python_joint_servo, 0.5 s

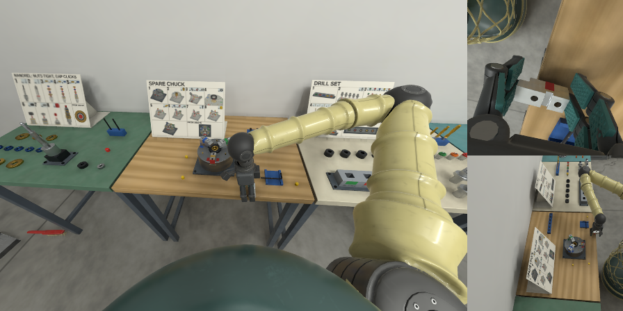R joints 105 51 74 143 -86 -88 18, 443 -164 893, -4 -14 -99, 95 -31 1, 64. Torso joints 576. Base. Head -15 45. Camera 130 -21 1426, 68 -18 -71, -26 -97 0
arm.servo_j([1.835, 0.894, 1.285, 2.488, -1.493, -1.533, 0.312])
arm.gripper.move(0.064)
torso.move(0.576)
base.move(0.000, 0.000, 0.000)
head.move(-0.261, 0.785)

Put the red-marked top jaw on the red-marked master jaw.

arm.servo_j([1.837, 1.121, 1.391, 2.511, -1.477, -1.322, 0.129])
arm.gripper.move(0.053)
head.move(-0.259, 0.784)
